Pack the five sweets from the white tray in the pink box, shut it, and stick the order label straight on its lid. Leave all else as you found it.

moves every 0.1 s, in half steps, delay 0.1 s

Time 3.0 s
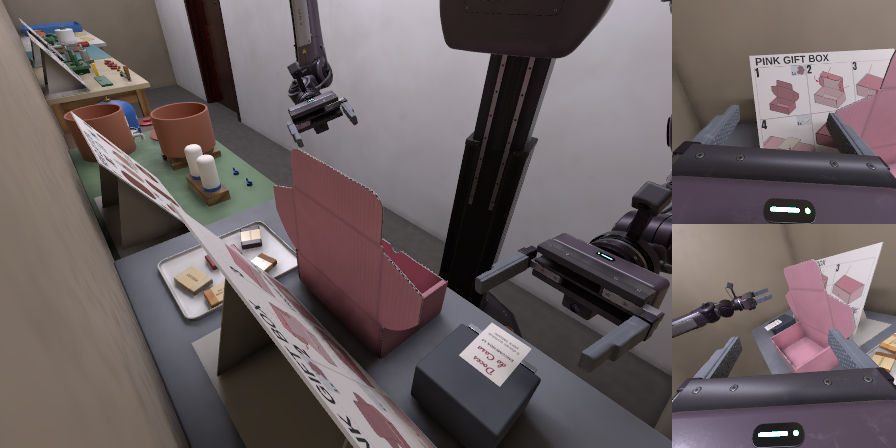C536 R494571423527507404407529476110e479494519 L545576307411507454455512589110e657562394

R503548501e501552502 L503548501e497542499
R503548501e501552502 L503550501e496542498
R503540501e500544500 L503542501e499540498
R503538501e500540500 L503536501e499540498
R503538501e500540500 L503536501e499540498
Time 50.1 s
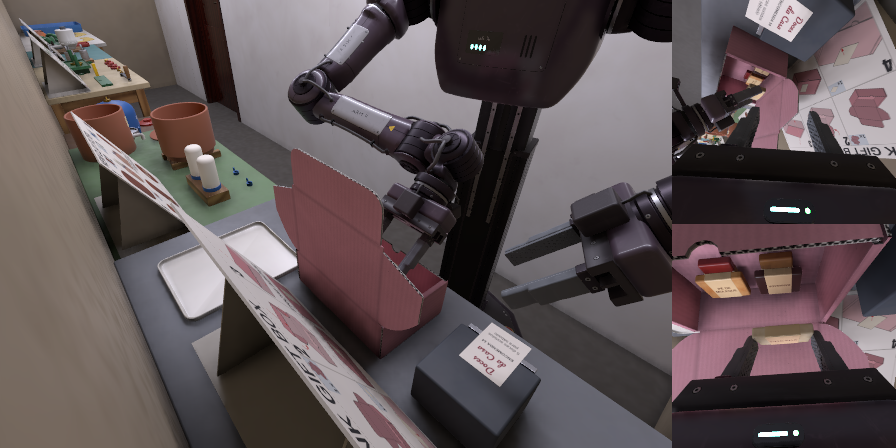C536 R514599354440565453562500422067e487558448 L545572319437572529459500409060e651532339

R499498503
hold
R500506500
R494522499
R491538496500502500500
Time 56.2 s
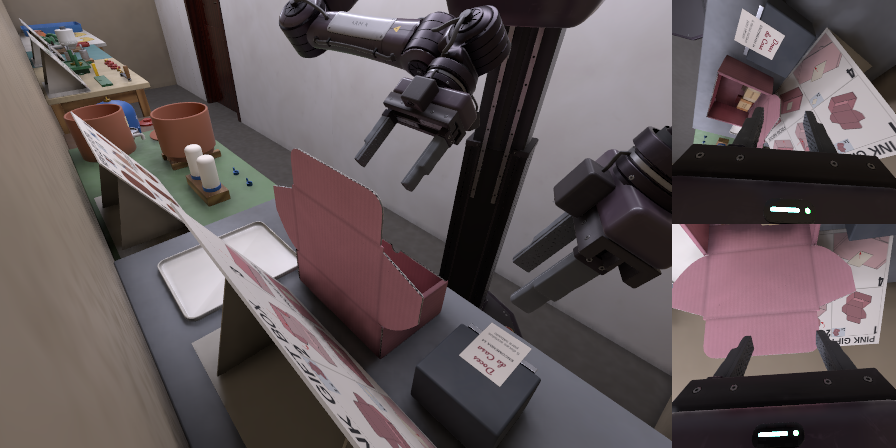C536 R513557355439564453561501421079e487523448 L543564310459590516458497409050e635497336

R499486503e503484501 L499484503
L499494503
hold
hold
hold
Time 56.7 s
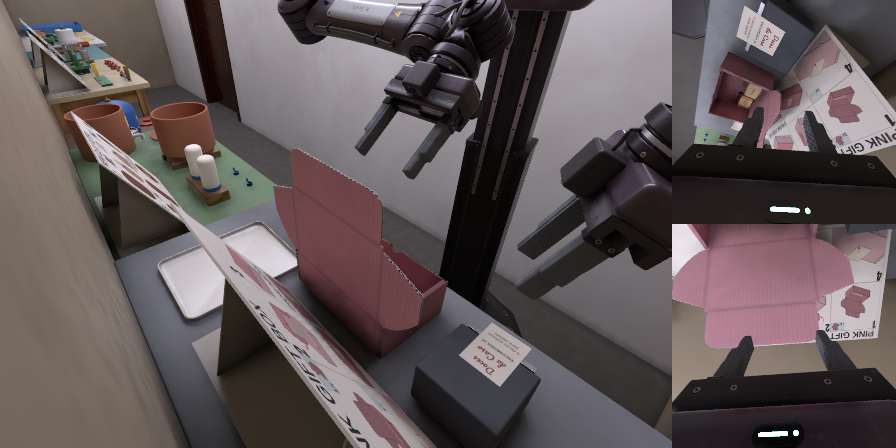C536 R513554355439564453561501421079e487518448 L543561310459590516458497409050e635492336

hold
B498503494
B494510481
B489520463
B485528449
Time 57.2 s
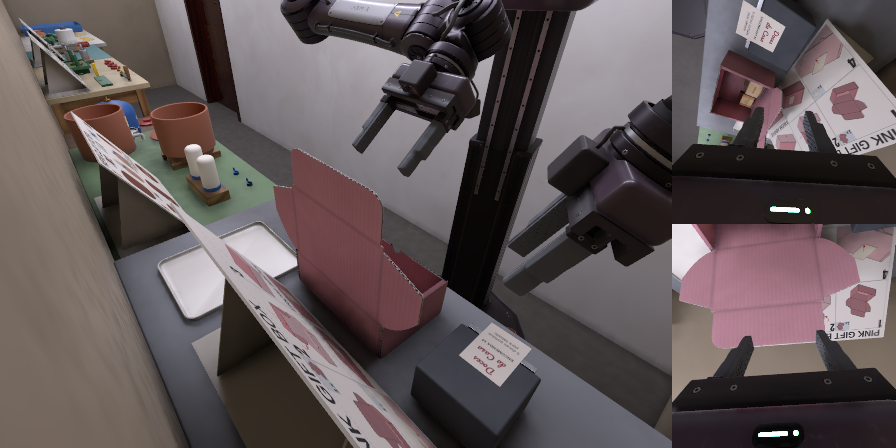C536 R512554359437564457556500417079e492518453 L539561313460590519453497412050e633492334

B483532442
B484532442
B485528448
B489521461
B494511478
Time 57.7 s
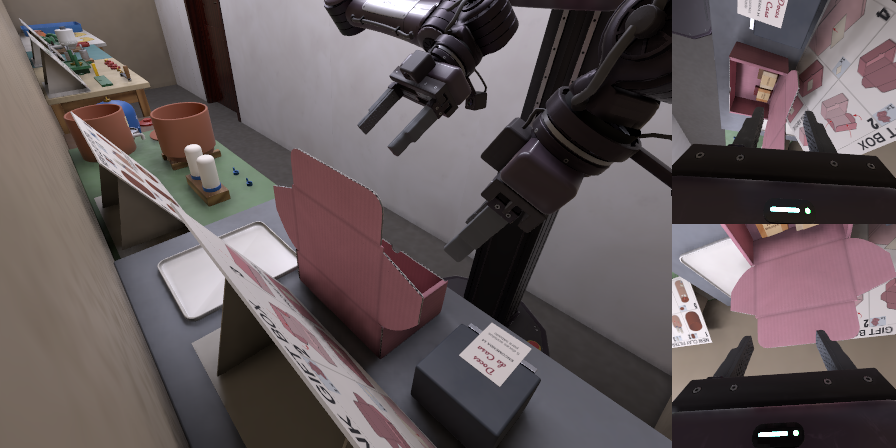C536 R513553373429564470540501408079e508518469 L531561323464590526437497422050e626492326

hold
hold
hold
hold
hold
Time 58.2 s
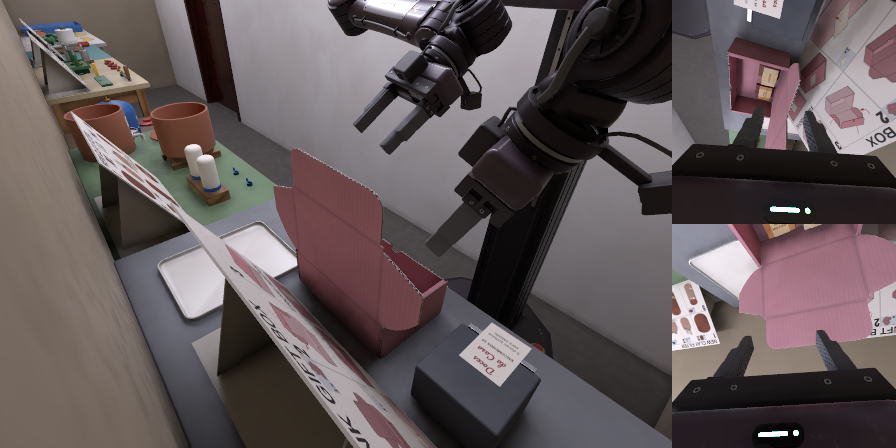C536 R511554375429564471538500407079e511518472 L528561325465590527435497424050e624492325

hold
hold
hold
hold
hold
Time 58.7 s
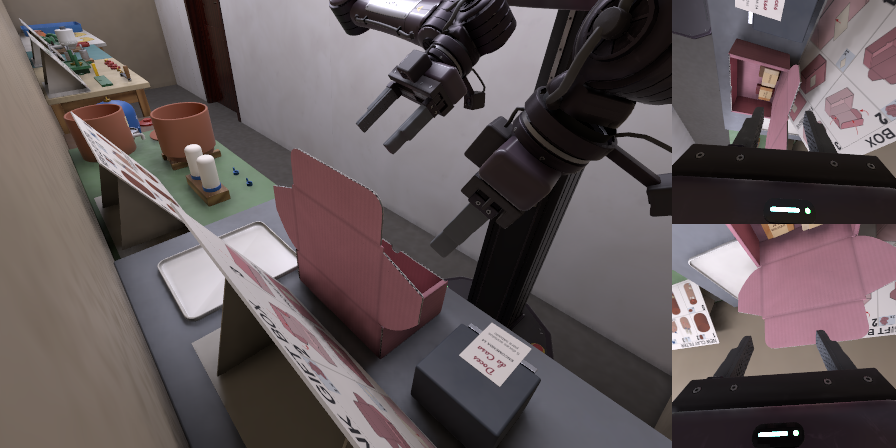C536 R512554375429564471538501407079e512518472 L529561324465590527435497424050e625492325

R492504509499488501496 L495508506497504497500
R482510516497474503490 L486520506494510492494
R471516525496460502500 L474534511490516488500e423486519
R467518530493452502484 L464542513487520485490e404474528
R467518533494450503500 L462544512485520484500e393482543
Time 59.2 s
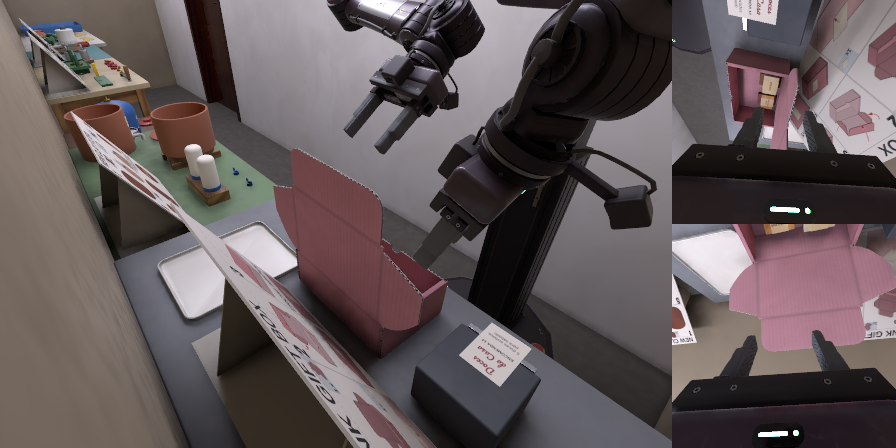C536 R508556378437563455558499418063e510518484 L525567325474593525428498430049e616491327

R469518531495450506494 L468540508485518484500e392490556
R471520528496450504500 L485524505491512489500
R473520527497448503495
R474520522501448501500 L507500498
R472520518506450503495
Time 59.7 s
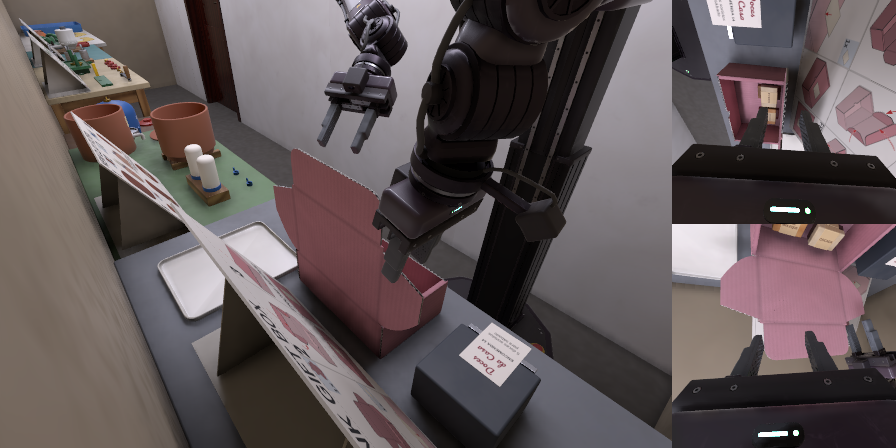C536 R498563387467559426591500459052e511508515 L518574327486597519421500439040e597488336

R471520514510452504500
R469520513514452502500
R469518507519454503500
R472516501523456505496
R474514495527458506500
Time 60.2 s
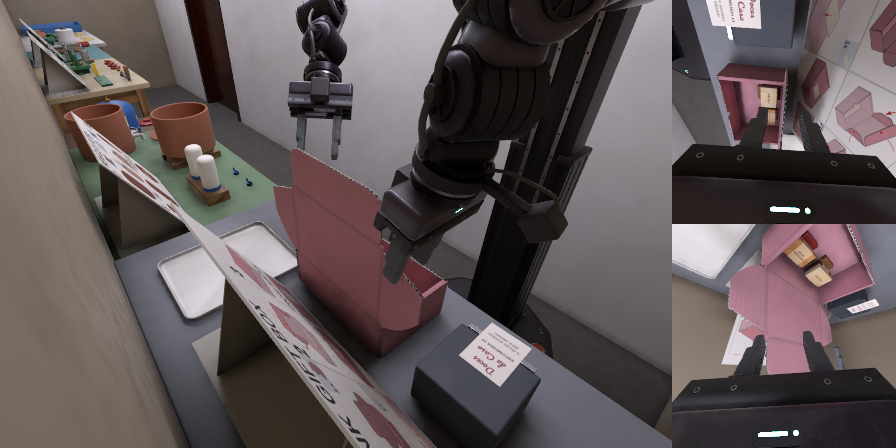C536 R489569389498570428600506504043e507502511 L518575327486597519421500439040e597488336

R473514491531460507500
R473514488534462510500
R473512488534464510500
R473512488536466511500
R473510488536466511497
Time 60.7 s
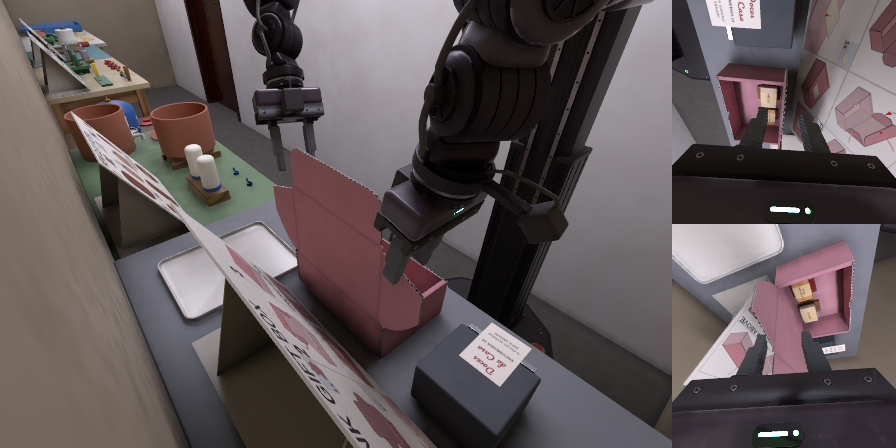C536 R480573386514589456591507541043e499497485 L518575326485597519421500439040e597488336

R471510487537464510500
R474508490534468510500e522450346
R484502494520482508500
R494496500506494505500
hold
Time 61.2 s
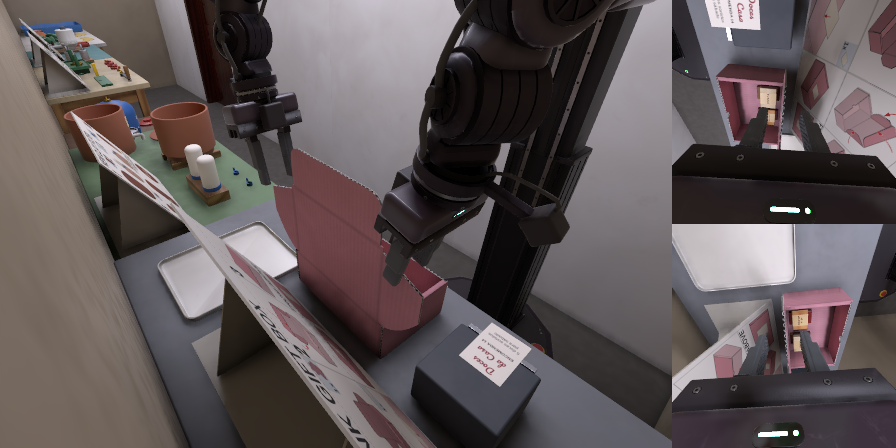C536 R474575383515597481579500561040e501488459 L518575326485597520421500439040e597488336

hold
hold
hold
hold
hold
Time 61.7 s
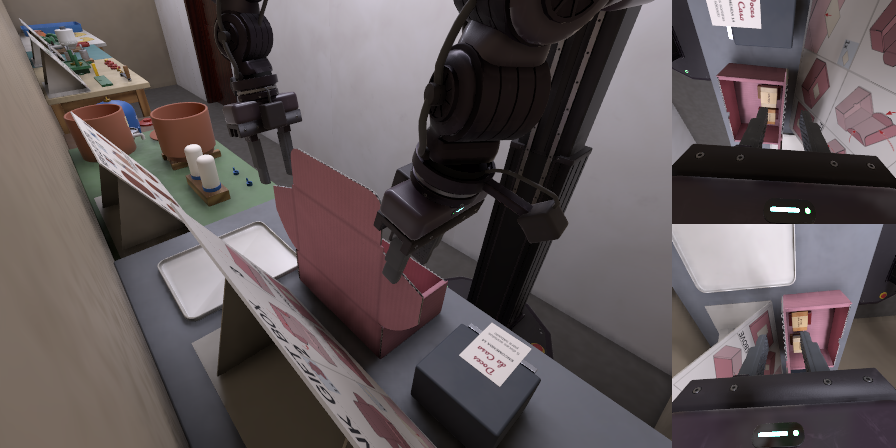C536 R474575384515597481579500561040e501488459 L518575326485597519421500439040e597488336

hold
hold
hold
L506498503
R507496504 L509498502
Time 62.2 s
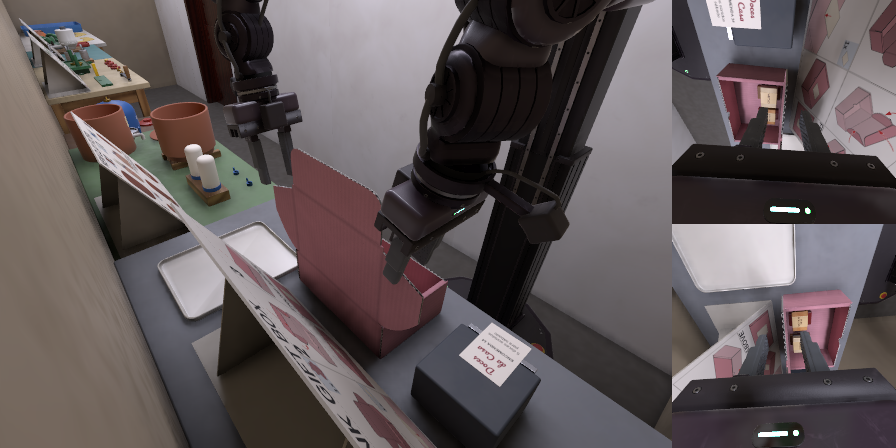C536 R474575384515597480579500561040e501488459 L518575326485597519421500439040e597488336

R509496502
L507498504
hold
hold
R506518497 L500518506
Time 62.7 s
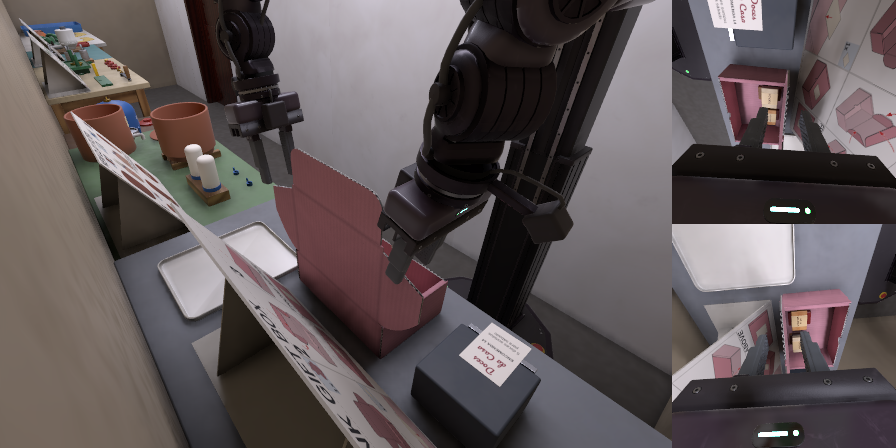C536 R475574384515597481579500561040e501488460 L519574326485597519421500439040e598488335

R508538491 L498538509
R511542491 L498542509
R508532494500500500460 L496532507499498501460
R507520498 L500518508
R506508503 L503506506
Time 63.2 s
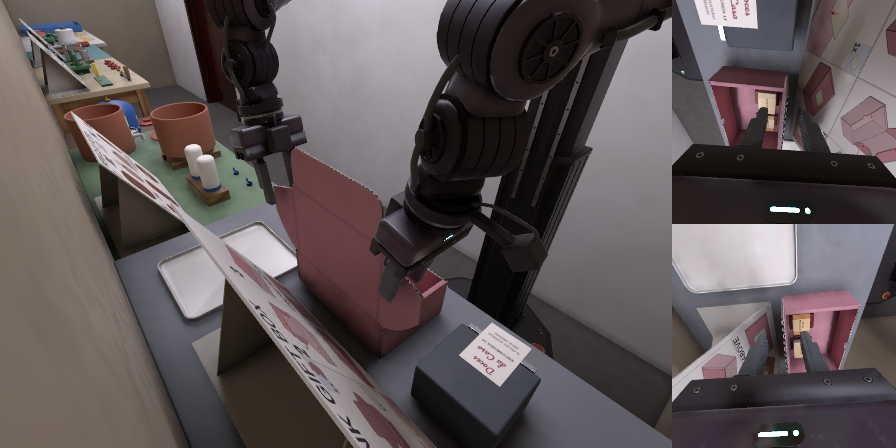C536 R476584381515597481579500561040e505492454 L517584328485597519421500438040e595492339

hold
hold
hold
hold
hold
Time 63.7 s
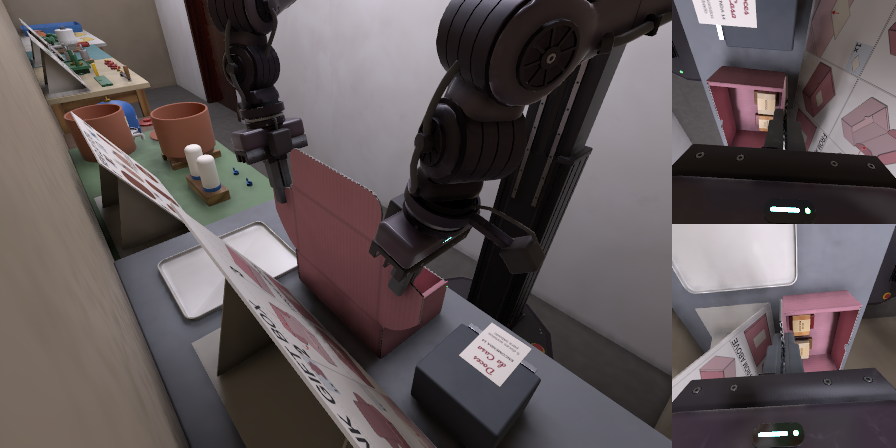C536 R476584381515597481579500561002e505492454 L517584328485597519421500438002e595492339

hold
R506498505500510500500 L507498507500492500500
R509498505500520500500 L509498508500480500500
R512498508500528500500 L512500511500472500500
R513498509500534500500 L512500511500466500500
R514498508500536500500 L510500512500464500500
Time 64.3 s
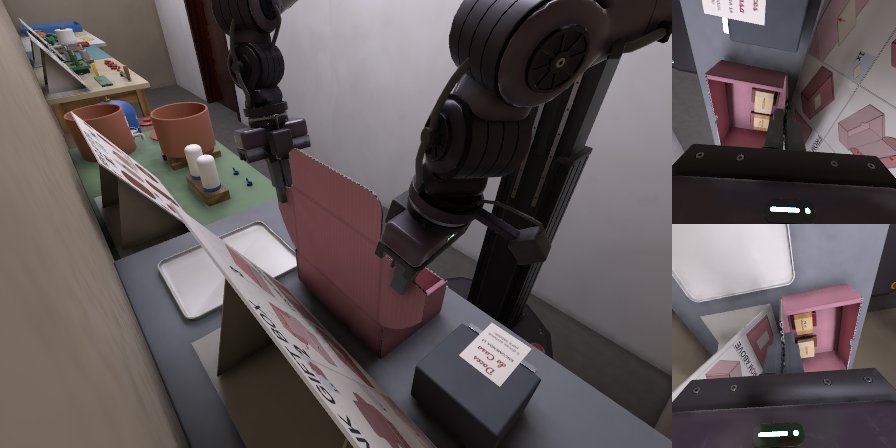C536 R477584382512597479586500550002e503494459 L518584328482597516430499428002e599494336

R513498507500536500500 L509500511503464500500
R512498505500536500500 L508500512503464500500
R513498504500536500500 L508500512500464500500
R511498502500536500500 L506500511500464500500
R513498501501536499500 L506500511503464500500
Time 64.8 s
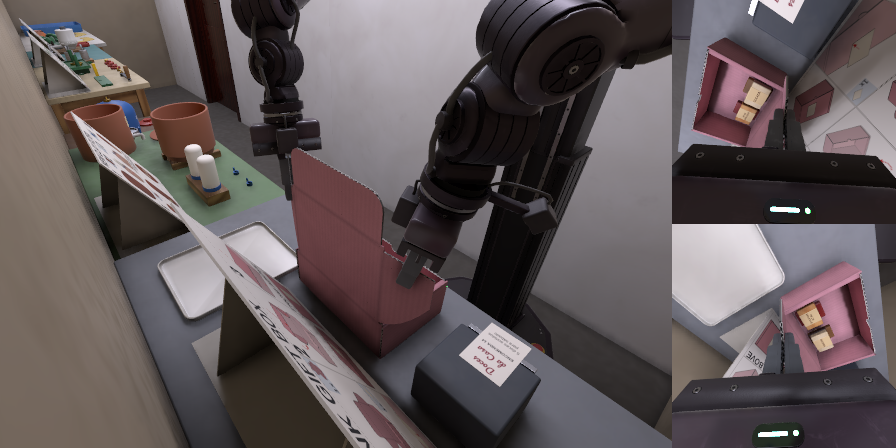C536 R480584383503597476599501514002e502498468 L520584331477597508462499407002e608498332

R513498501501536499500 L505500513503464500500
R513498501500536500500 L505500513500464500500
R513500501500536500500 L502500513500464500500
R513498501501536499500e504504493 L502500513501464499500
R514498499501536499500e504502490 L502500513501464499500
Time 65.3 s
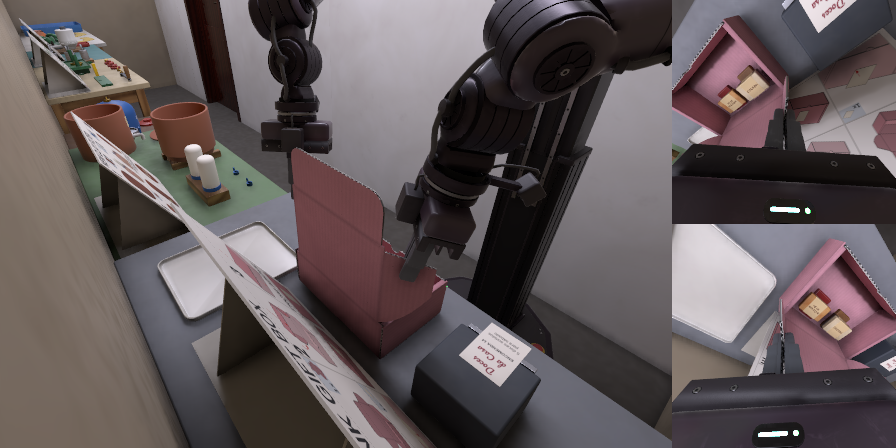C536 R482584383495597476598500479002e502501471 L521584334475597500496499400002e611502333

R511498497500536500500 L502500513500464500500
R513500498499536501500 L502500513500464503500
R514500499497534503500 L503502514499466504500
R516500501497534503500 L503502514499466504500
R517500499494536503500 L503502514497464506500e495508506
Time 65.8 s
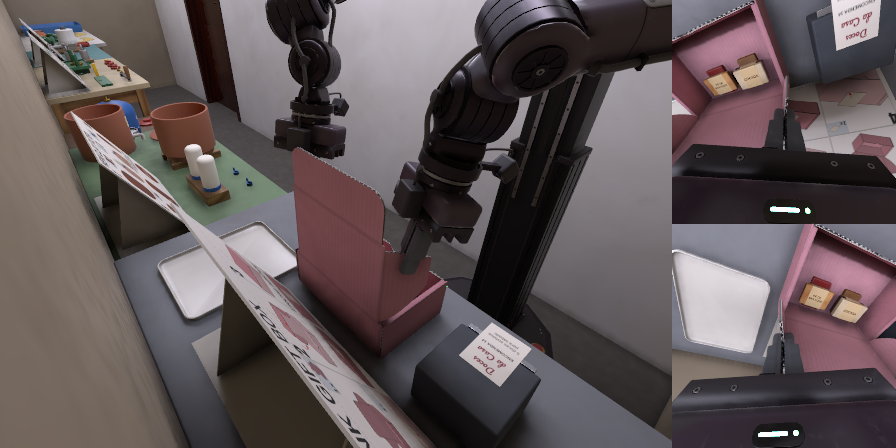C536 R485584382486597478587501450002e503504471 L521584336475596492527499404002e611505334

R517500499493534505500 L505502515496464507500
R516502501492532506500 L505504515496466510500
R519504503489530509500 L506506517493470513500
R521508506485526513500 L511510518491474519500
R523510510480520519500 L515514519485482525500
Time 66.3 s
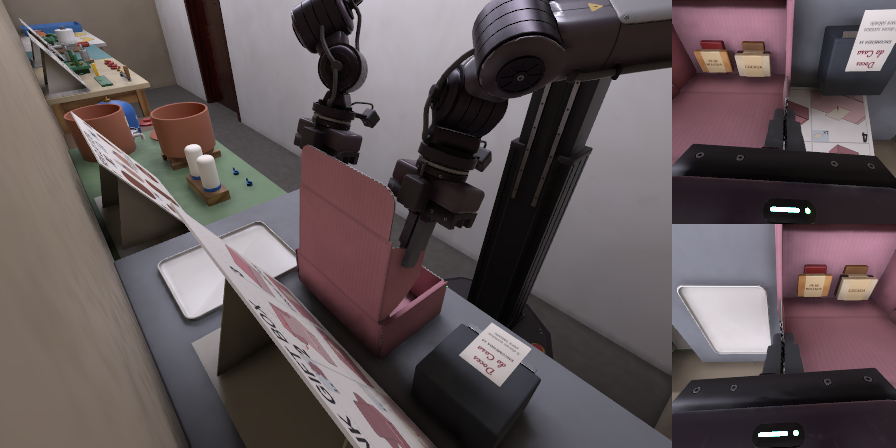C536 R489585382471593476564501423002e506510475 L522585340470593477559499419002e616510335

R526514513477512522500e500508544 L519516520483488528500
R525516515478506524500 L521518519481494526500
R522516515480500525500 L521520519481500526500
R522518515480498525500 L518520519480502525500
R520518513481500523500 L516520518480502525500e487474488
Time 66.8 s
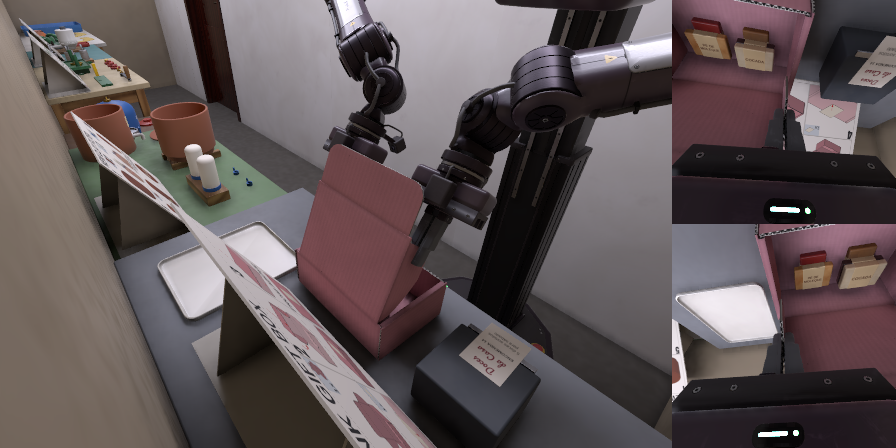C536 R495590386448577462558498418002e504509486 L526590345450577459566502425002e626509331

R517520511480500522500 L515522516481502523500e464474494
R516520509483498522500 L515522514483502522500e446484505
R514522508483498522500 L513522512483502522500e437492515
R513522507483500522500 L510524509481502521500e435510530
R512524508483500522500e527524432 L512524508481500521500e440528542
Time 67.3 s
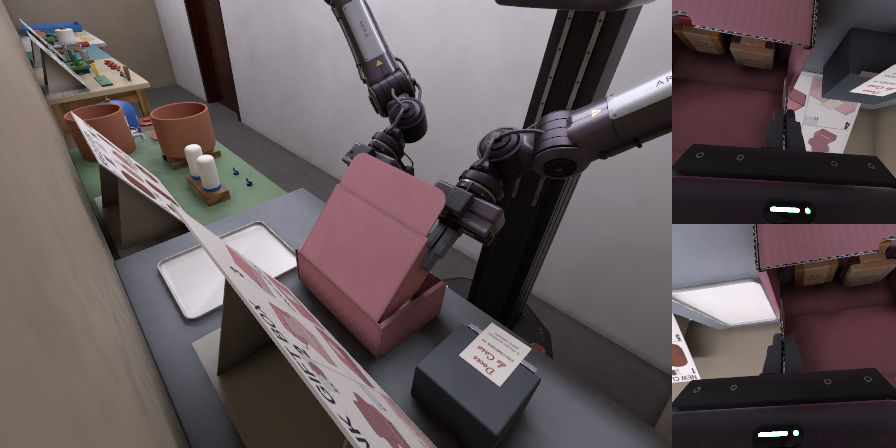C536 R499596389433555450558496419002e504504470 L530596348435555448565504424002e612506334

R510524507483498522500e540544445 L510524507481500521500e450544552
R510524507483498522500e552564464 L509524508480502522500e466558561
R510524507483500522500e560580490 L507522507483500522500e493572564
R510520507485500519500e560576503 L506520508484500520500e510572558
R509516505488500516518e550558508 L505514507486500515518e515558549
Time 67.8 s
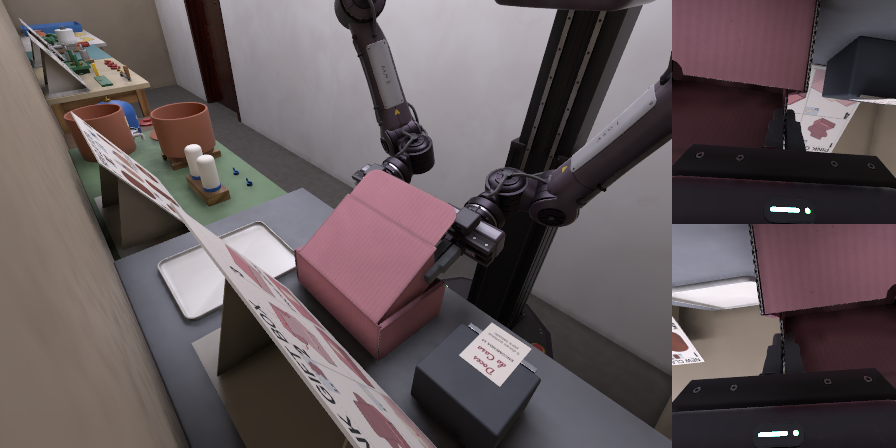C536 R501602390424530443559496419002e518521460 L532603350426530440564505423002e604521350

Re529534510 L504506504492500509500e514534529
R504502501497500503500 L500502503
hold
hold
hold
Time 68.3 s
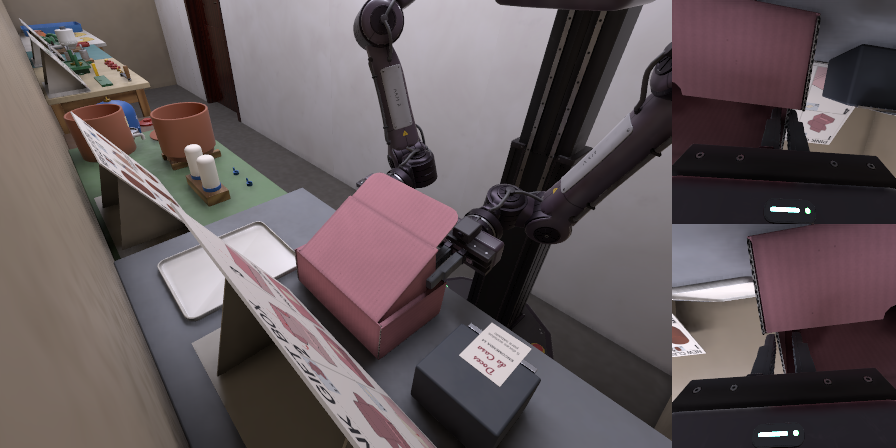C536 R501604391422523441559496420020e523526461 L533604350424524439564505423015e606526354

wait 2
R501498501
hold
R499498499 L501498499
hold
L500498500
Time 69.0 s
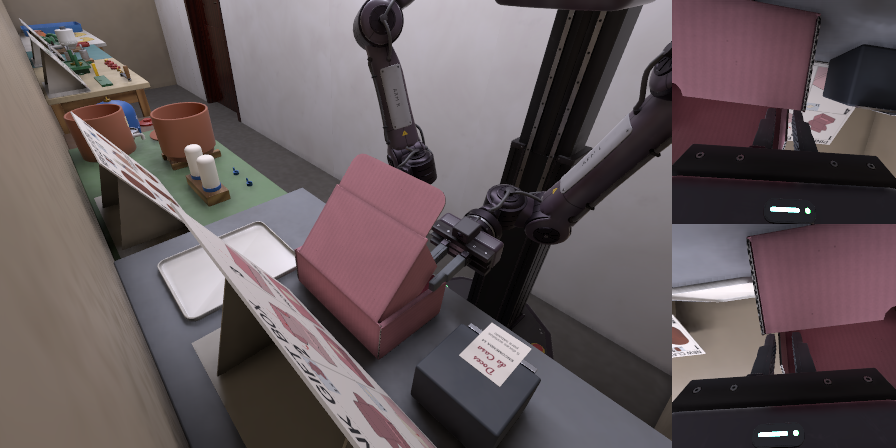C536 R501604390422523441559496420020e522526461 L533605350424523439564505423020e606526354

hold
L501498501
R504498504500500500504 L504498504500500500504
R518492513e502506510 L516492512e513508501
R535488524501498499510e505516524 L529488524500502500507e523514502
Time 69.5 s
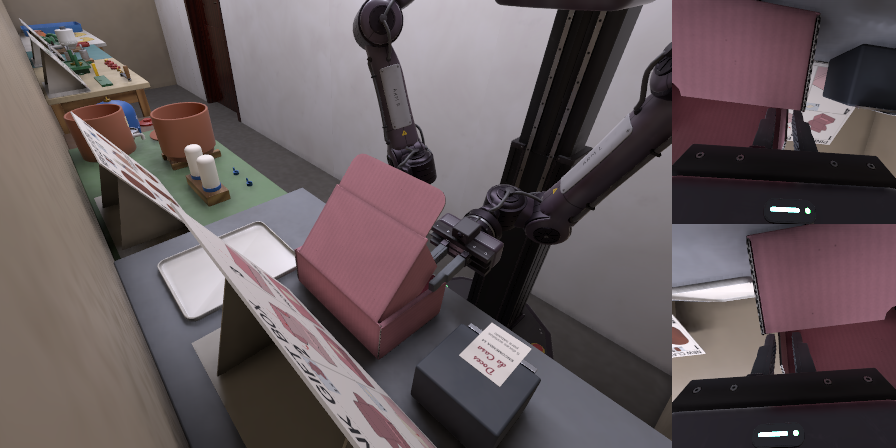C536 R502604391422523441559496420024e523527462 L533604351424524439564505423020e607526354

R539486525500494500500e511532565 L531484531e533518500
R524480524500492506500e514534586 L524484536501504499500e555526499
R512478525500492508500e506518571 L521482530500506497500e581530498
R515480522500490506500e501508552 L518478525499506499500e569522498
R513478518500484508500e491498551 L510474531498512496495e543506488
